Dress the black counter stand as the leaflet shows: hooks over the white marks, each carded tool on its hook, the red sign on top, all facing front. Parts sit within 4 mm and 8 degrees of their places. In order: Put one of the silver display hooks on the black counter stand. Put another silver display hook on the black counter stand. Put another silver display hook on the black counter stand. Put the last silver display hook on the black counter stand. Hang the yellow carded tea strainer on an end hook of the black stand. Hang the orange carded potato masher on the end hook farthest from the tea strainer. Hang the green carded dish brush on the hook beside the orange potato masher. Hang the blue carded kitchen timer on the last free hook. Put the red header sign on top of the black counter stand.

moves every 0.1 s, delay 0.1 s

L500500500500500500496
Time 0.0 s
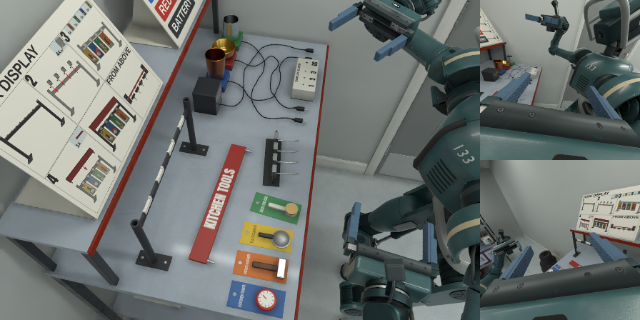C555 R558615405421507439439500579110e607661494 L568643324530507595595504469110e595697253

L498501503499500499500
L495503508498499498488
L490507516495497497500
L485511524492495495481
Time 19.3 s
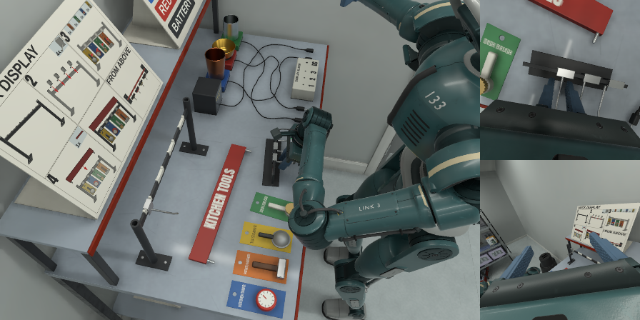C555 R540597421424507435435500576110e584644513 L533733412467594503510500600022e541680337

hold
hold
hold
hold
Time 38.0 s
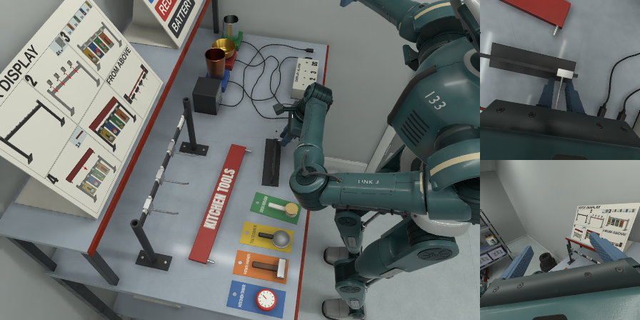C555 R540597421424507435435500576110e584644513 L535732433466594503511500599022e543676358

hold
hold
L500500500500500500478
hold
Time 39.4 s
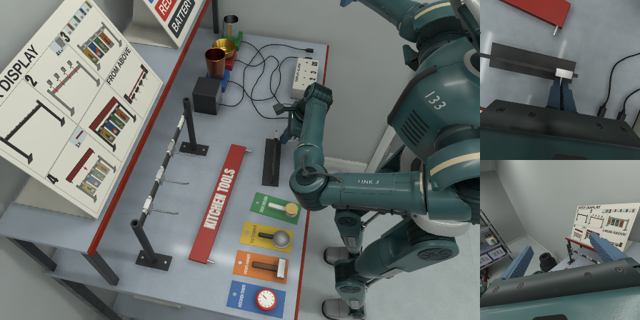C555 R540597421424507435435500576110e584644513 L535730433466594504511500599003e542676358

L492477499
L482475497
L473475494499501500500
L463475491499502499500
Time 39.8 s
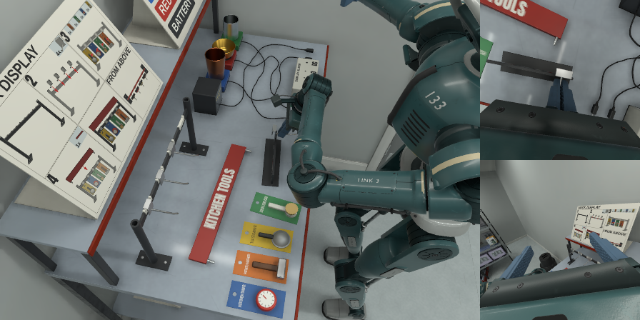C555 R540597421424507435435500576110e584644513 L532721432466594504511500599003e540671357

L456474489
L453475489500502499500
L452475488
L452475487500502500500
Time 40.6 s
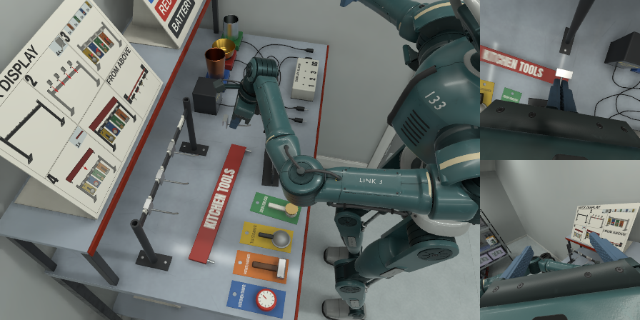C555 R540597421424507435435500576110e584644513 L494699423468595505516500599003e533655349

L457475485501502500500
L463479486501502501500
L470483489
L480488492500501501500
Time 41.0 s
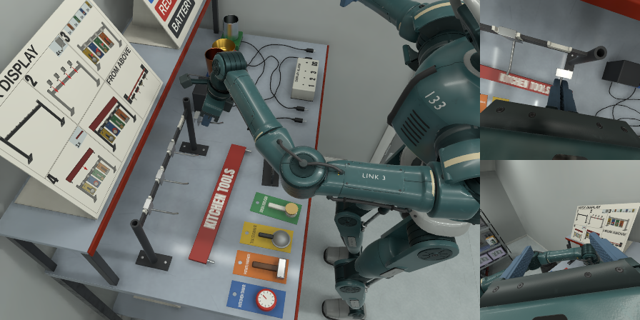C555 R540597421424507435435500576110e584644513 L476689416468595507519499598003e532648350

L488492495
hold
L498499499
hold
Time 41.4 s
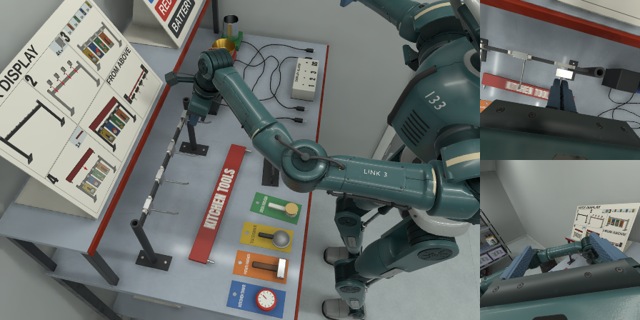C555 R540597421424507435435500576110e584644513 L470686414468594507520499598003e533646351

hold
L498502501
L496504502
L494506502500501500500
L493507502
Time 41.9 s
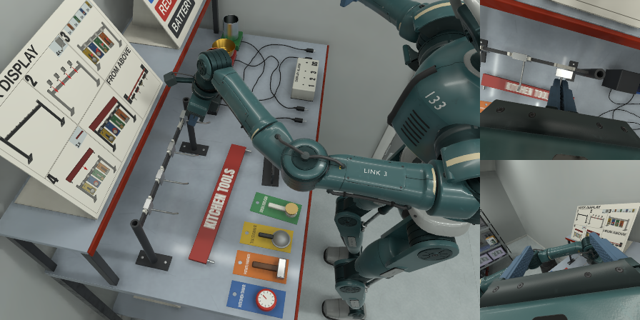C555 R540597421424507435435500576110e584644513 L469687414468594507520499598003e533646353

L493508501
L495508501
L498509501
L499509501
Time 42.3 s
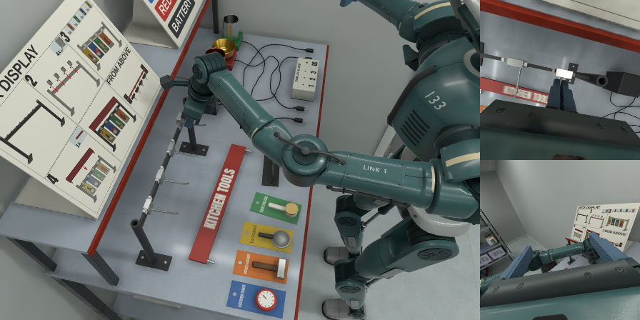C555 R540597421424507435435500576110e584644513 L467690415468594508520499598003e533646355

L499509500
L500509500
L499509500
L499506500
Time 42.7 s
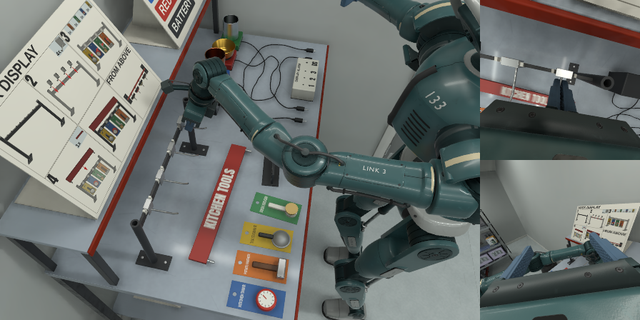C555 R540597421424507435435500576110e584644513 L467694415468594507520499598003e534648355

hold
hold
hold
L500501500500500500519
hold
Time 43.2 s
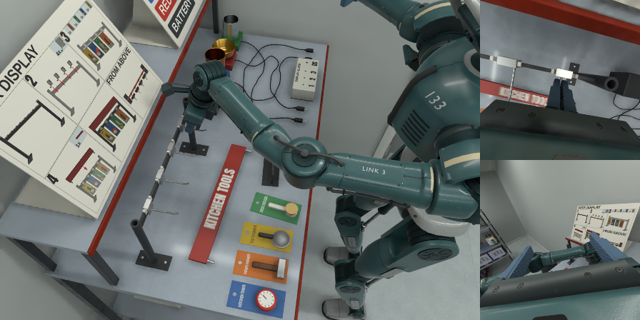C555 R540597421424507435435500576110e584644513 L467695415468594507520499598003e534649355

hold
L500500500
hold
hold
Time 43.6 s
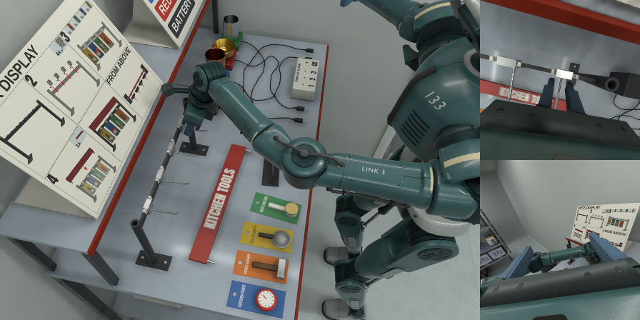C555 R540597421424507435435500576110e584644513 L466695415468594507520499598022e534649355

L501498500
L503495499
L506491498500500500504
L509488496
L513487493500500499506
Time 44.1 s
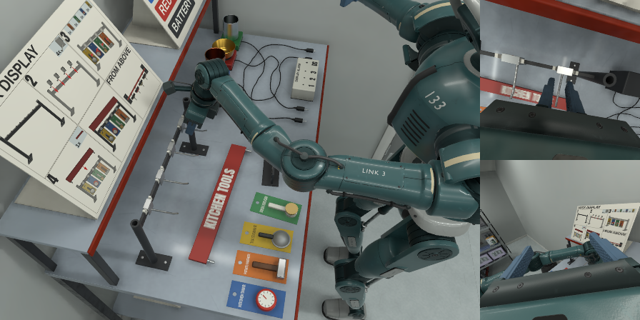C555 R540597421424507435435500576110e584644513 L469692414468594507520499598026e533648352

L517489487
L520496480500500499505
L523505473
L525513468500500498500
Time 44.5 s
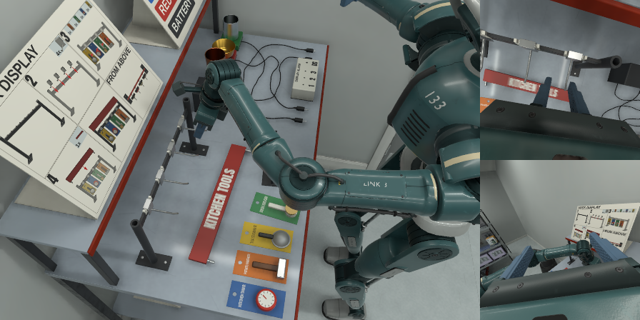C555 R540597421424507435435500576110e584644513 L476689408468595507520499598033e531649343

L526519465e504519456
L528523462499500498500e508521454
L530526461
L531528461499500498504
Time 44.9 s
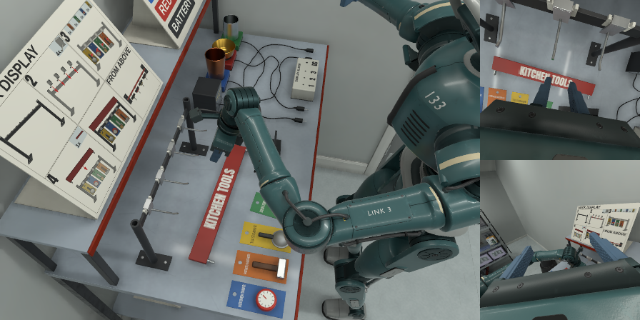C555 R540597421425507435435500576110e584644513 L489699390470595507521499598033e534658319

L530528462
L530529462500500498500
L531529461500500498497
L532528461
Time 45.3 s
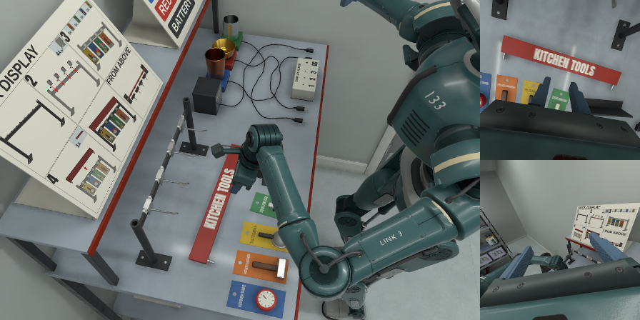C555 R540597421425507435435500576110e584644513 L500709376471596507520499598037e540662305

L531526463
L528524466499499499500
L525521470
L520516478
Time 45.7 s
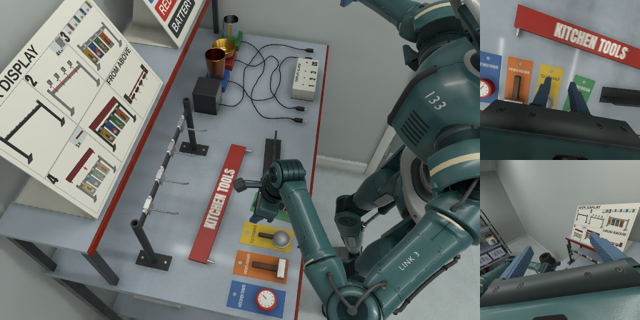C555 R540597421425507435435500576110e584644513 L513720361472596506520500598034e550666289

L513511486
L506506493
hold
L500500499
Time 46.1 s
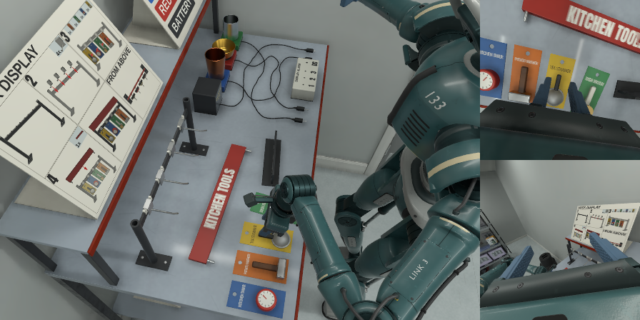C555 R540597421424507435435500576110e584644513 L518724356472596505520500598034e556666282

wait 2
L500503500
L500507500
L500513500
L499517500
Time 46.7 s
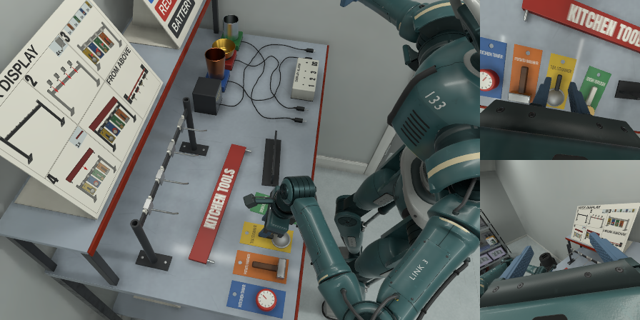C555 R540597421424507435435500576110e584644513 L518725355473596505520500598034e557667282

L499520500
L499520500
L499517499
L500513499
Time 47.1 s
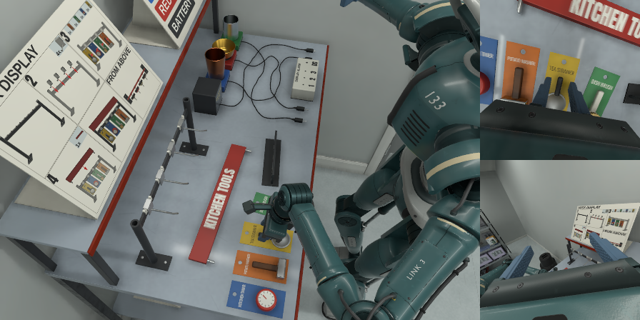C555 R540597421424507435435500576110e584644513 L517734355473596505520500598034e558670284

L500509500
L501505501
L500502500
hold
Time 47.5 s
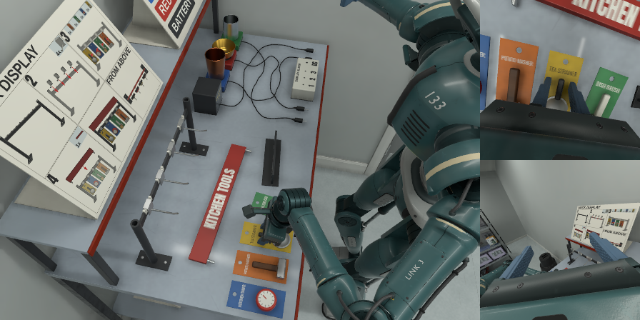C555 R540597421424507435435500576110e584644513 L517737355473596505520500598034e558671284

hold
L500500500500500500474
hold
hold
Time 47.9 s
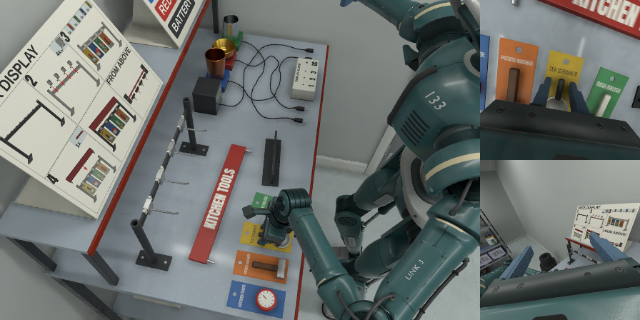C555 R540597421424507435435500576110e584644513 L517737355473596505520500598032e558672284

hold
hold
hold
hold
L500497500500500500496
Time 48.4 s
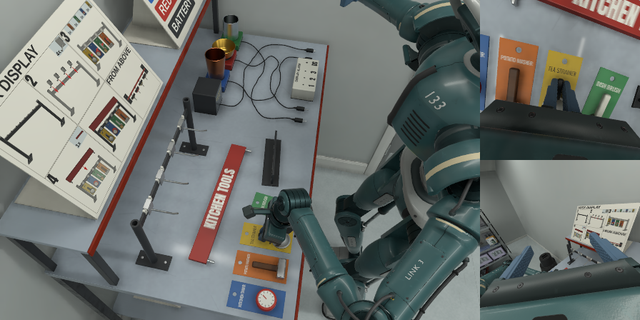C555 R540597421424507435435500576110e584644513 L517737355473596505520500598011e558672284

L499494500
L497490499501501500500
L494486498503502501500e501489493
L487481495505504502500
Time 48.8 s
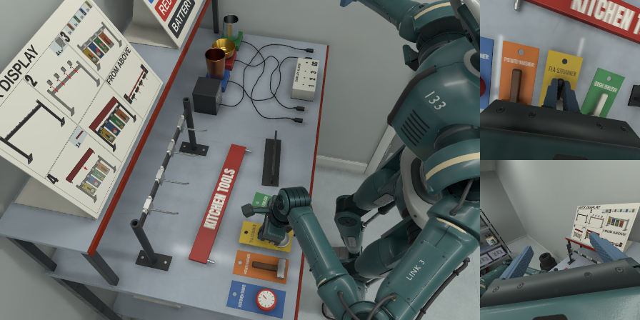C555 R540597421424507435435500576110e584644513 L516733355472596507521499598011e558669282

L481479492508506503500
L475480490510507505500
L471482487512508506500
L469484485513509507500
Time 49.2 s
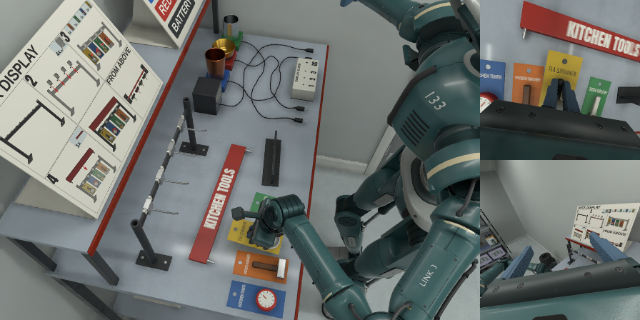C555 R540597421424507435435500576110e584644513 L508726352468593521529489595011e561664278

L469486484514509509500
L471489484514509510500
L471490483513509510500
L472491484513508511500
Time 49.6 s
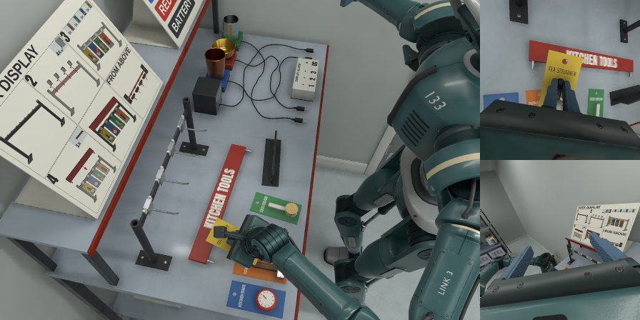C555 R540597421424507435435500576110e584644513 L495720345461582543544476586011e568660271

L475492486513506512500
L477493488513505513500
L478494490512504514500
L480495493511502515500
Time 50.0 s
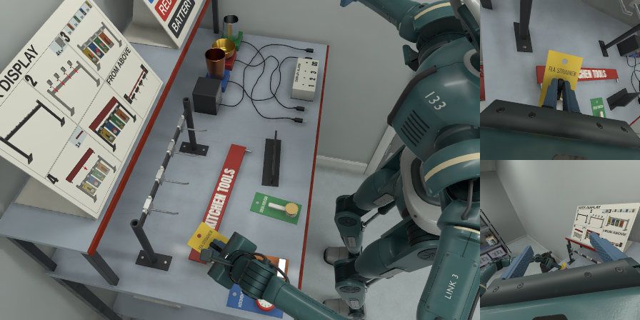C555 R540597421424507435435500576110e584644513 L484717339453564560556469577011e571661269

L483495495510501515500
L485495496510499516500
L487495498509497516500
L490496501508494516500
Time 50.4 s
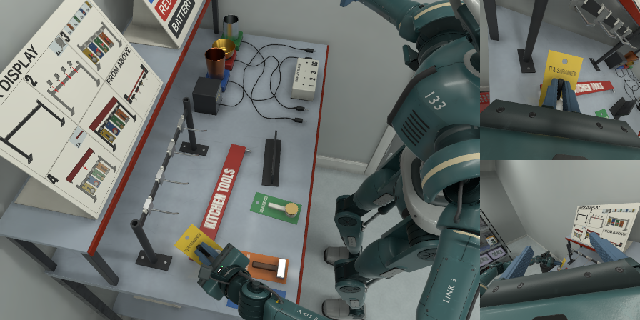C555 R540597421424507435435500576110e584644513 L477714337441543568563472573011e574668270

L493495503506492516500
L496494505505490515500
L497493507504489514500
L498493508502488512500
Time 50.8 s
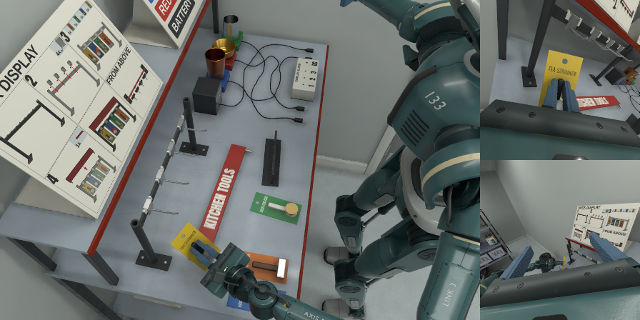C555 R540597421424507435435500576110e584644513 L474712338425523563559479578011e581682274

L499492509500487511500
L500490510499486510500
L501489510498486509500
L501488510497485508500e504516515
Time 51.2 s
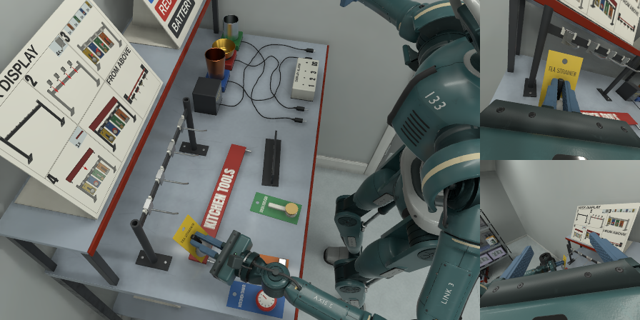C555 R540597421424507435435500576110e584644513 L474709342412510547546488588011e587692280

L500488511497485508500e502517518
L499489509497486507500e499516518
L499489508497488507500e498514517
L499492506497491505500e498511514
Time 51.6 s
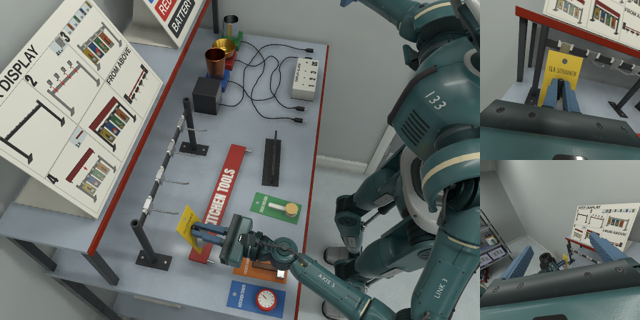C555 R540597421424507435435500576110e584644513 L474704346404502527527496596011e588699286

L499495503498494503500
hold
L500499501
hold
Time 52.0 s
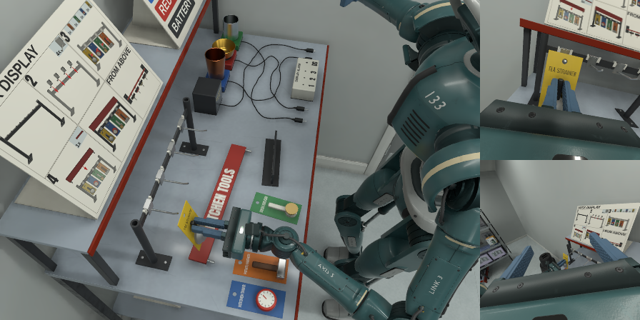C555 R540597421424507435435500576110e584644513 L474703347402498520520500598011e587702291

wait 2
L498500501
L496500501499500500500
L495501502
L495501502
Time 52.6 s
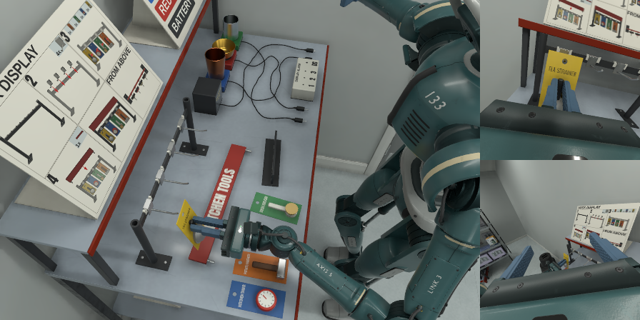C555 R540597421424507435435500576110e584644513 L473703348402499520520501598011e586702291

L495500502500500499500
L494500502
L494501501
L495502502
